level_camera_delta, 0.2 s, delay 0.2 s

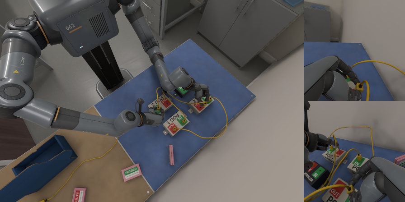R 29 690 198, 20 70 69, 83 25 -50, 1, tips 13 34 123, 24 57 124, 6 45 64, -14 43 57. L 268 693 238, 31 69 -65, -76 -23 -60, 2, tips 16 -33 123, 25 -59 124, 6 -45 63, -14 -43 56. Base. Camera 800, -1 94 33, 100 1 0

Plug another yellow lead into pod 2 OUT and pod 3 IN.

R500502500500501500499t507510497i499490496m500500499r500500499 L500501500500500500498t504490497i499509497m500500500r500500500 B500500500
